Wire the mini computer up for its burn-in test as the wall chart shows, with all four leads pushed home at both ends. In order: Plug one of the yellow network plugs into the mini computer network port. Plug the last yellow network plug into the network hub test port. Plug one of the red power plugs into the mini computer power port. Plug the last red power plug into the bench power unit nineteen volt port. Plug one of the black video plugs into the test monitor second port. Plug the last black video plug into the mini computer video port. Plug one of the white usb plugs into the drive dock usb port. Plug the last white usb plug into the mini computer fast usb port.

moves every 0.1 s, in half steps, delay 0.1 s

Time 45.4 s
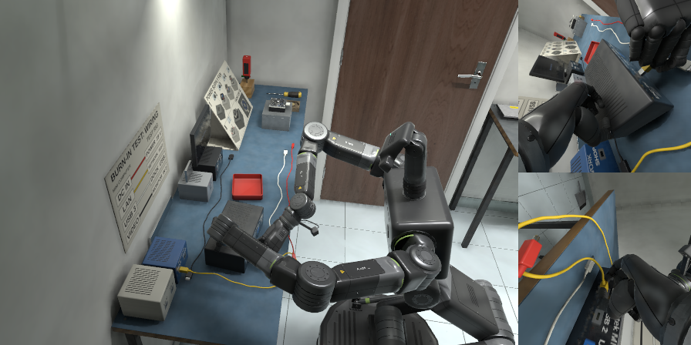C538 R506766481430570515478500402004t519533607i518558609m506545562r490543556l478542551e558708571 L475755480467594510474501403011t517471607i517435607m506456574r490460566l478461559e540708404

R489498505
R485500507
R483500508
R482500509 Li499497503
R480498511
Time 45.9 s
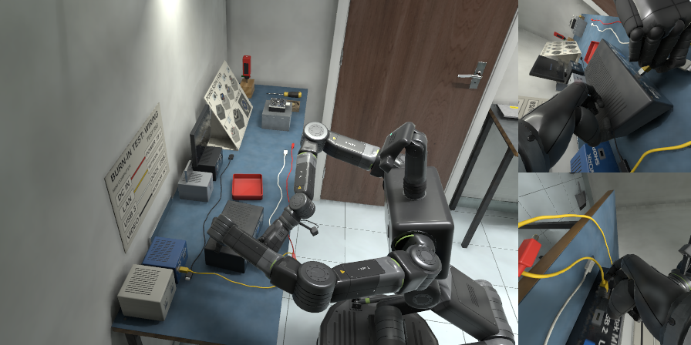C538 R506766481430570515478500402004t520533607i518558609m506545562r490543556l478542551e558708571 L475755480467594510474501403012t518472606i517434607m506456574r490460566l478461559e540708404

R478498511e502494501 Lt500501501
R475498512e502494501
R474498514e502496501
R475500515e502498504
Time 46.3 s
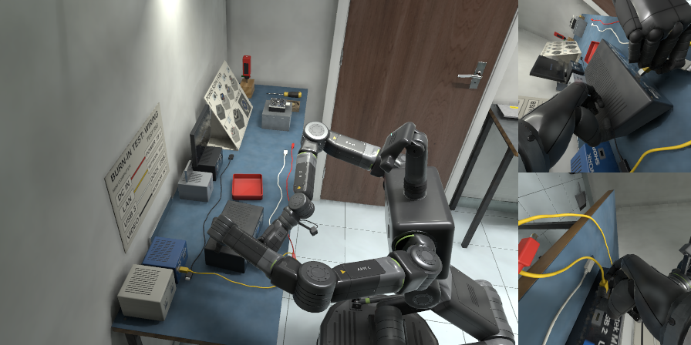C538 R505766481430570515479500402004t521533606i518558609m506545562r490543556l478542551e558708571 L475755480467594510474501403013t518473607i517434608m506456574r490460566l478461559e540708404

hold
Lt499500500
hold
Lt499499500
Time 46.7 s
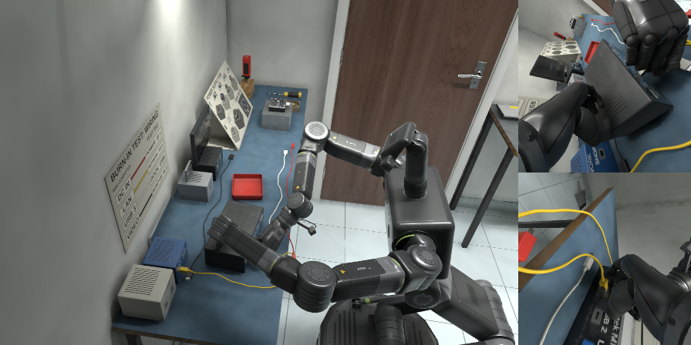C538 R504766481430570515478500402004t522533607i518558608m506545562r490543556l478542551e558707571 L475755480467594510474501403013t518473607i517434608m506456574r490460566l478461559e540708404

R486500510 Lt500499500
hold
R490500508
R498498506
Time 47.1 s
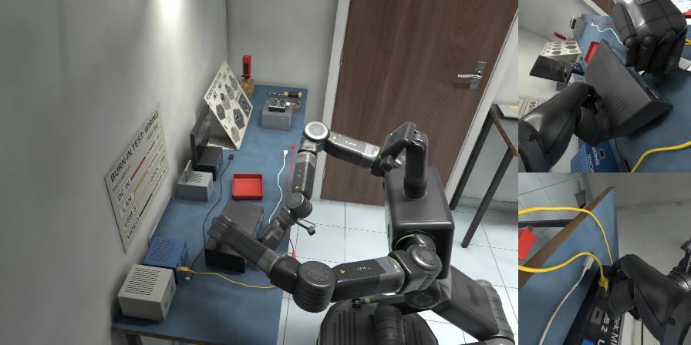C538 R504766482430570515478500402003t522533607i518558608m506545562r490543556l478542551e558707571 L475755480467594510474501403012t517472607i517434608m506456574r490460566l478461559e540708404

R507498505
R508498503
Rt500523485i505479485 Lt501500500i499497503
Rt500519488i504482489
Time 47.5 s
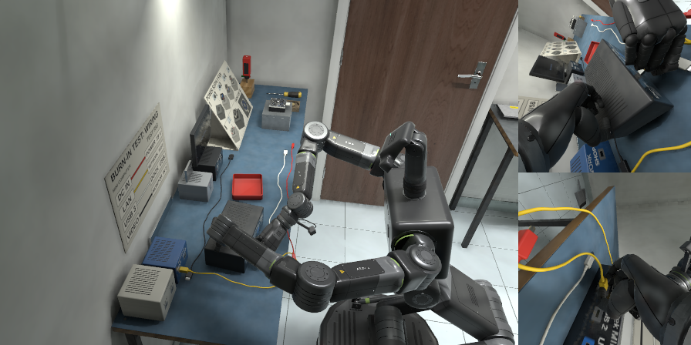C538 R504766482430570516478500403003t521533607i518558608m506545562r490543556l478542551e558708571 L475755480467594510474501404012t517472606i517435607m506456574r490460566l478461559e540708404

Rt499515491i503486492m500500499r500501499l500500499
Rt498512493i502489494r500500499
hold
Rt499512493
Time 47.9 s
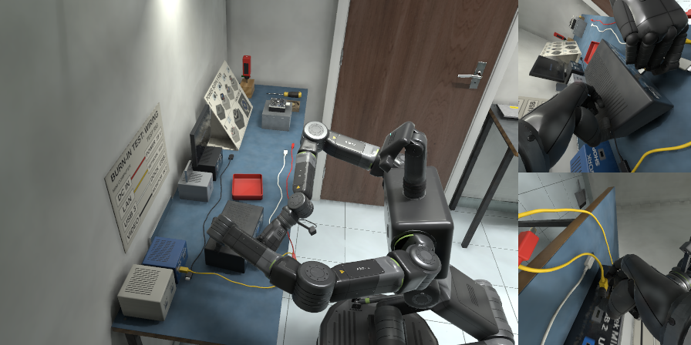C538 R504766482430570516478500402004t520533607i518558609m506545562r490544555l478542550e558708571 L475755480467594510474501404011t517472606i517435607m506456574r490460566l478461559e540707404

R503500499
hold
hold
R500498500
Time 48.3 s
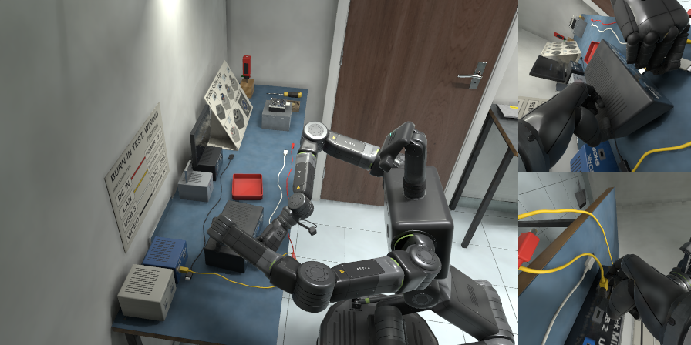C538 R505766482430570516478500402004t519533607i518558609m506545562r490543555l478542550e558708571 L475755480467594510474501404011t517472606i517435607m506456574r490460566l478461559e540707404

hold
hold
Li499496504
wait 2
R501498498
hold
R499500497 Li499495503
R497500501t501512493m500500501r500500501l501500501
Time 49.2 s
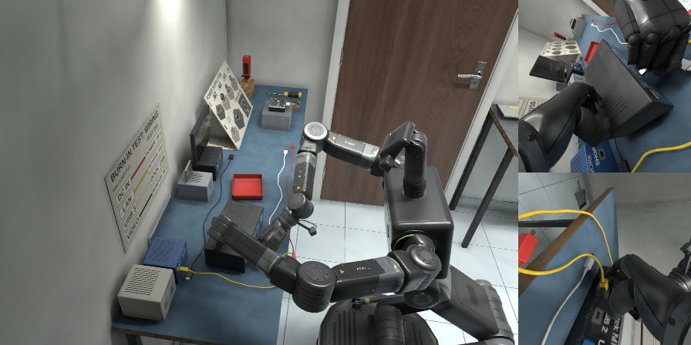C538 R504766481430570516478500402004t519533607i518558609m506545562r490543555l478542550e558708571 L475755480467594510474501403011t518472606i517435608m506456574r490460566l478461559e540707404

R497500501
R497498501
R498498503
Lt499500500
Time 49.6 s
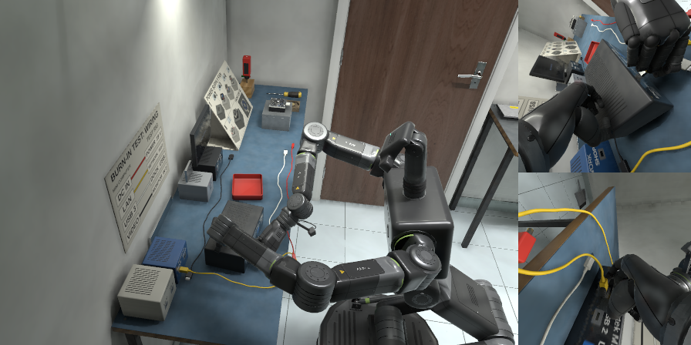C538 R504767481430570516478500402004t520533607i518558609m506545562r490543556l478542551e558708570 L475755480467594510474501403011t518472606i517434608m506456574r490460566l478461559e540707404

R498498503
R496498502
Li499495504
R498498503
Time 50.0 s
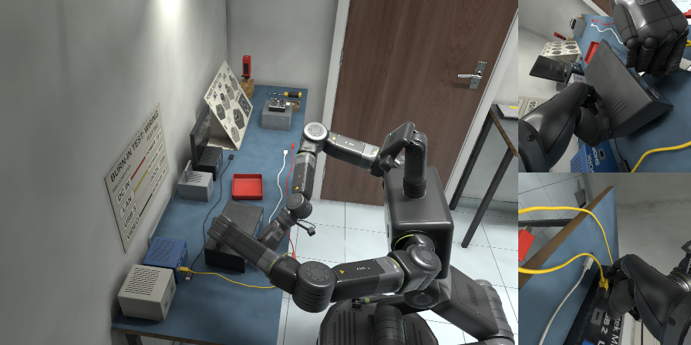C538 R503766481430570516478500402004t520533607i518558609m506545562r490543556l478542551e558708571 L475755480467594510474501403011t517472606i517434608m506456574r490460566l478461559e540707404

R498498503t501514493
Rt501516491i503486492
Rt501518490i503484491
Rt501520488i504483489
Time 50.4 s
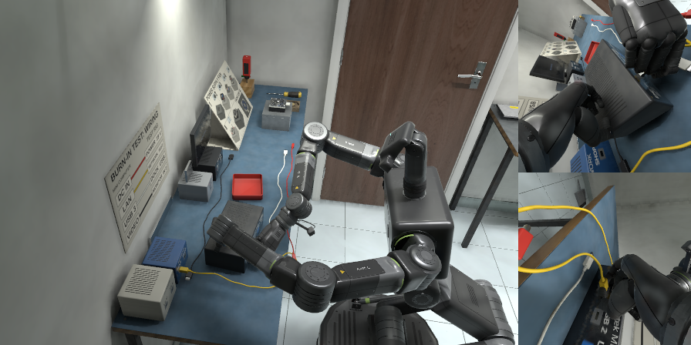C538 R503766481430570516478500402004t521533607i518558609m506545562r490543556l478542551e558708571 L475755480467594510474501403011t517472606i517434608m506456574r490460566l478461559e540708404

Rt501522486i504481487
R502500501t502524485i505479486
R506500502t502524484i505479486
R511500502
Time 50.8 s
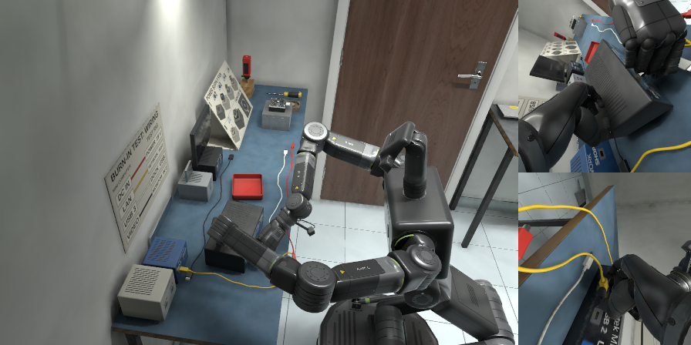C538 R503766481430570516478500402003t521533607i518558609m506545562r490543556l478542551e558708571 L475755480467594510474501403011t517472606i517434608m506456574r490460566l478461559e540708404

R511502502t502522486i505481487
Rt501521486i504481488
R502500501t501517489i503485491m500500499r500500499l500500499
R499498502t500512493i502489495
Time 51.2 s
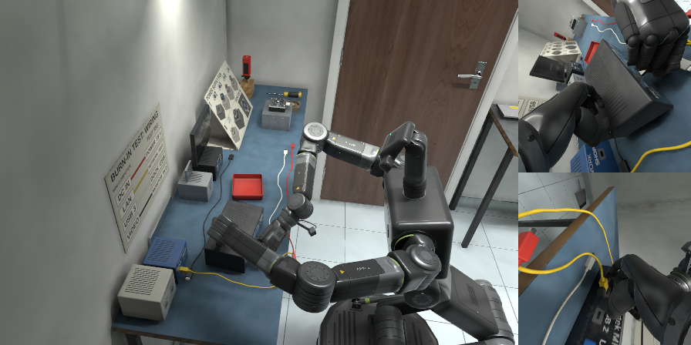C538 R504767482430570516478500402003t521533607i518558609m506545562r490543556l478542551e558708571 L475755480467594510474501403011t517472606i517434608m506456574r490460566l478461559e540708404

R498498503i502489494
R497498505
R495498504
R492498504t501513492m500500501l500500501
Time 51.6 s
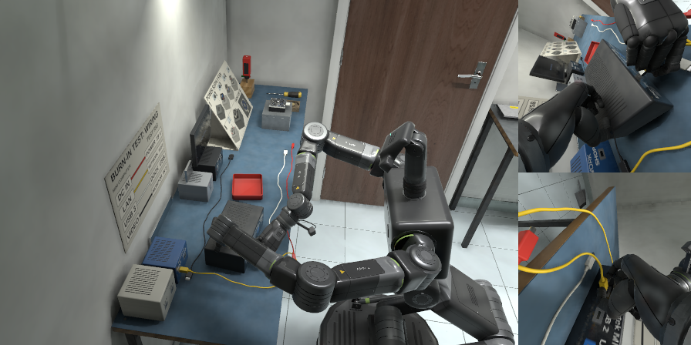C538 R504767482430570515478500402003t521533607i519558609m506545562r490543555l478542550e558708571 L475755480467594510474501403011t517472606i517434608m506456574r490460566l478461559e540708404

R489498505t501516491i502486492
Rt501518490i503484491
Rt500520488i503482489
Rt500522487i504481488l501500500 Li499496503
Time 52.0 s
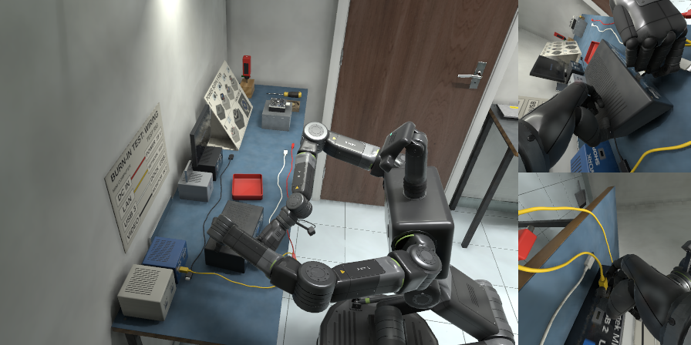C538 R504767482430570515478500402003t522533607i518558609m506545562r490543555l478542551e558708571 L475755480467594510474501403011t517472606i517434608m506456574r490460566l478461559e540708404

Rt501523485i505479486
hold
hold
Rt500523485
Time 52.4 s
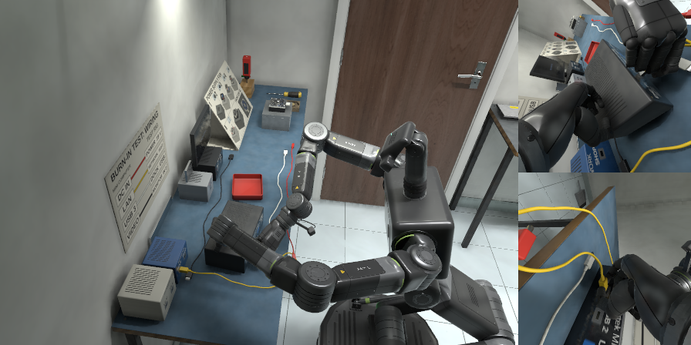C538 R503767482430570515478500402003t522533607i518558609m506545562r490543555l478542551e558708571 L475755480467594510474501403011t517472606i517434608m506456574r490460566l478461559e540708404

hold
hold
R499498504
R503498502
R506498499
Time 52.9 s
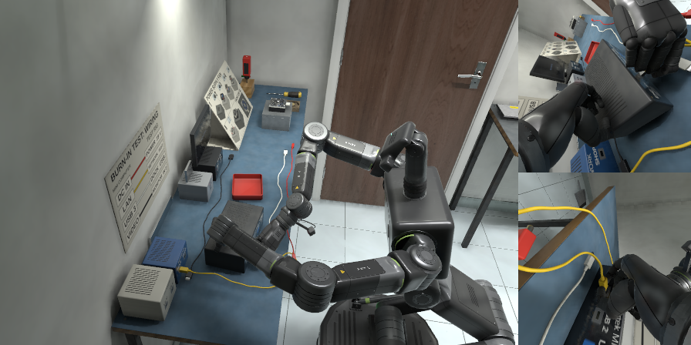C538 R503767482430570515478500402003t522533607i518558609m506545562r490543555l478542551e558708571 L475755480467594510474501403011t517472606i517434608m506456574r490460566l478461559e540708404

R508498496 Li499496503
Rt500519488i504484490
Rt499514491i503488493m500500499l500500499
Rt499512493i502490495
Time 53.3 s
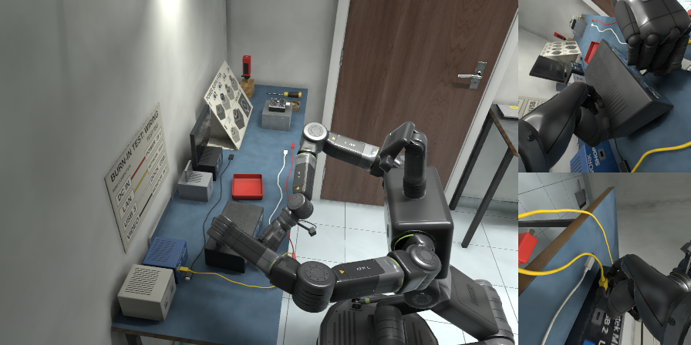C538 R504766481430570516478500402003t522533607i518558609m506545562r490543555l478542551e558708571 L475755480467594510474501404011t517472606i517435607m506456574r490460566l478461559e540708404

hold
Ri497488493l500500501
Ri501489494m500500501
Li499495504
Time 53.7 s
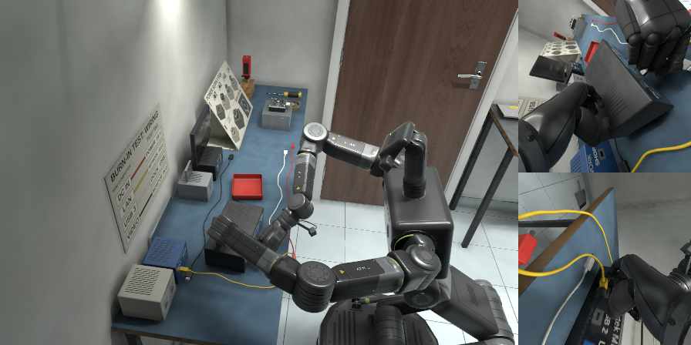C538 R504766481430570516478500402003t521533607i518558609m506545562r490543555l478542550e558708571 L475755480467594510474501404011t517472606i517435607m506456574r490460566l478461559e540708404

R501498503
R499496504
hold
R498496503
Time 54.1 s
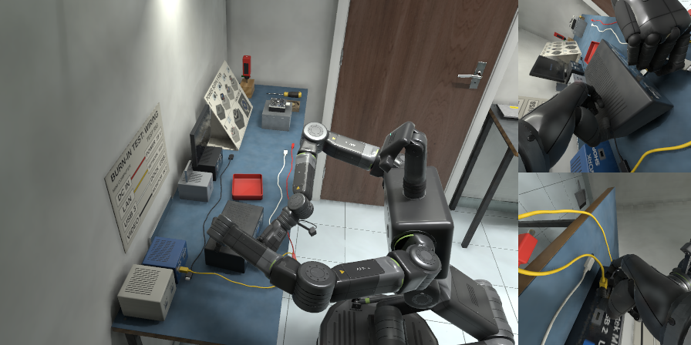C538 R504766481430570516478500402003t521533607i520558609m506545562r490543555l477542551e558708571 L475755480467594510474501403011t517472606i517434608m506456574r490460566l478461559e540707404

R498498503
R497498505
hold
R497498501
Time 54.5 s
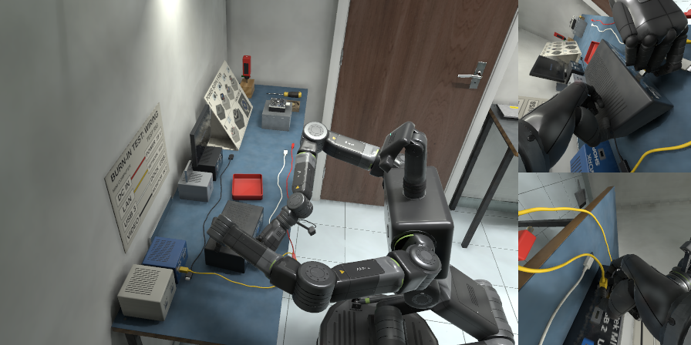C538 R504766482430570516478500402003t521533607i520558609m506545562r490543555l477542551e558708571 L475755480467594510474501403011t517472606i517434608m506456574r490460566l478461559e540707404

R496498502
R495498504
R494500505t502514492i500487493l501500500
R493500507t502516491i501485492r500500501
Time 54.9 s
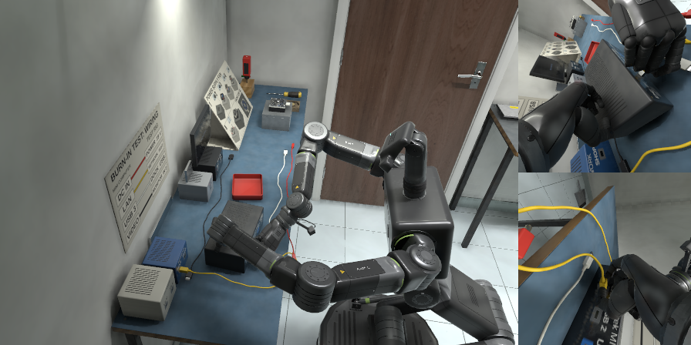C538 R503766482430570515478500402003t521533607i520558609m506545562r490543555l477542551e558708571 L475755480467594510474501403011t517472606i517434608m506456574r490460566l478461559e540708404

Rt502518489i502484490
Rt502520488i504482489
R495500507t502522486i504480487
Rt502523485i504478486
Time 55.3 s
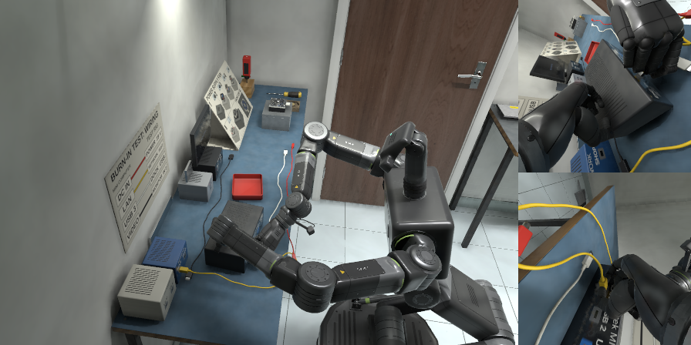C538 R503766482430570515478500402003t522533607i519558609m506545562r490543556l478542551e558708571 L475755480467594510474501403012t517472606i517434608m506456574r490460566l478461559e540708404

Ri504479486
hold
R494500505i505479486
R493500507
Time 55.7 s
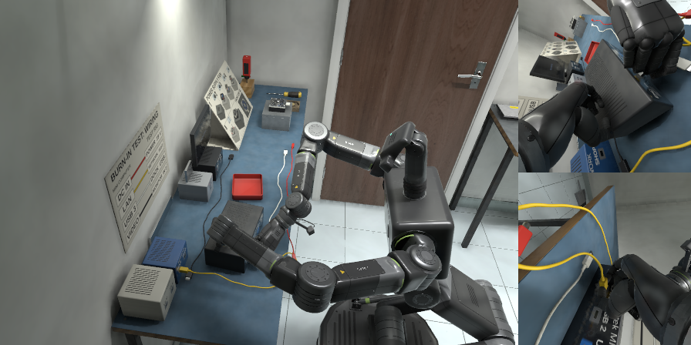C538 R503766482430570515478500402003t522534607i518558609m506545562r490543556l478542551e558708571 L475755480467594510474501403012t517472606i517434608m506456574r490460566l478461559e540708404

R490500508
Li499496503
hold
hold
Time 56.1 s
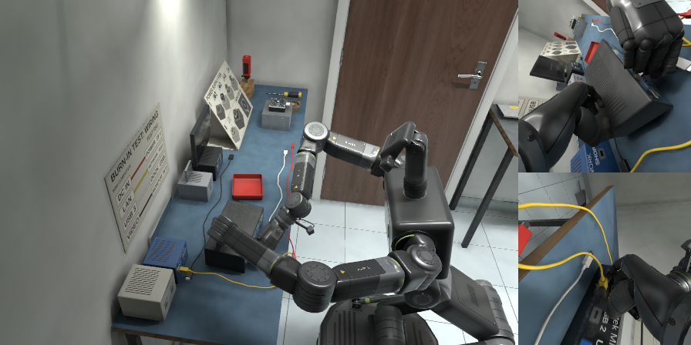C538 R503766482430570515479500402003t522534606i518558609m506545562r490543556l478542551e558708571 L475755480467594510474501403012t517472606i517434608m506456574r490460566l478461559e540708404

R490500508502500501500e501488498
R490500508506500499500e500482493
R490500508507502500500
R492502509507502497500
